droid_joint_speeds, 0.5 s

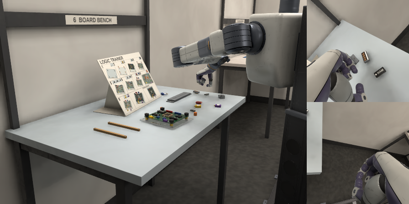R joints 39 75 -38 130 55 -75 50, 472 -310 163, 0 0 -100, 100 0 0, 0, tips 17 41 104, 19 51 106, 6 44 66, -10 42 58, -22 41 53. L joints 73 11 -88 84 35 -87 92, 614 -10 61, 2 1 -100, -95 -30 -2, 13, tips 17 -26 106, 17 -66 107, 7 -44 74, -10 -40 66, -22 -39 60. Torso joints 675. Base. Camera -799 939 433, 88 -38 -27, -40 -92 0

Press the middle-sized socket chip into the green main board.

[0.00, 0.00, 0.00, 0.00, 0.00, 0.01, 0.00, 1.00, -0.003, -0.022, 0.013, -0.005, 0.023, 0.015, 0.001, 0.000, 0.003, 0.000, -0.001, 0.002, 0.001, -0.002, 0.001, -0.07, -0.21, -0.03, -0.33, -0.07, 0.09, 0.01, 0.85, 0.000, 0.000, 0.000, 0.000, 0.000, 0.000, 0.000, 0.000, 0.000, 0.000, 0.000, 0.000, 0.000, 0.000, 0.000, 0.001, 0.000, 0.000, 0.000]
